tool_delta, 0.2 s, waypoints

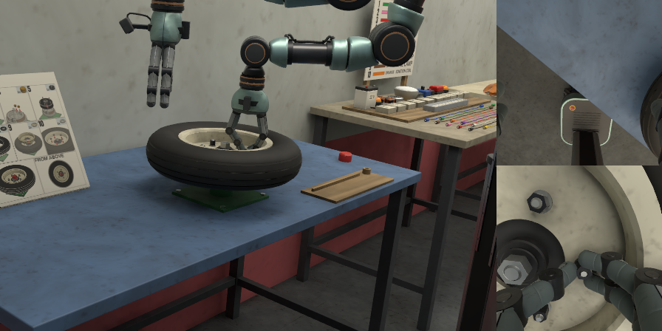R 30 393 1557, 0 100 0, 98 0 -21, 2, tips 0 -10 144, 12 8 144, -12 11 146. L -139 213 1212, 0 100 0, -1 0 100, 126, tips 0 75 145, 12 -74 147, -12 -74 147. Base. Camera 528, 2 27 96, 100 -9 0

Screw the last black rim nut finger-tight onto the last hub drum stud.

R500501499500500500498t500510496i500496499m500492497 L500500500 B500500500
